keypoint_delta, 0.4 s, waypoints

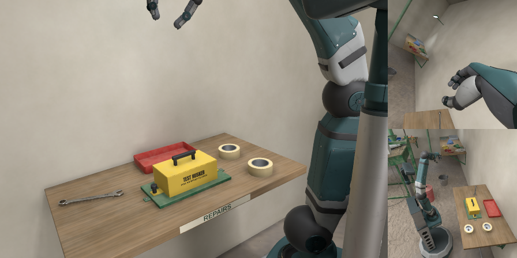R -47 -21 579, -44 90 -3, -90 -44 7, 29, tips 16 26 124, 21 69 125, 4 71 125. Base. Camera 1434, -2 34 94, 100 7 0

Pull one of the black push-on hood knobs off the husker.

R431592595557510503542526534t500495500i500504500m500502501 B500500500
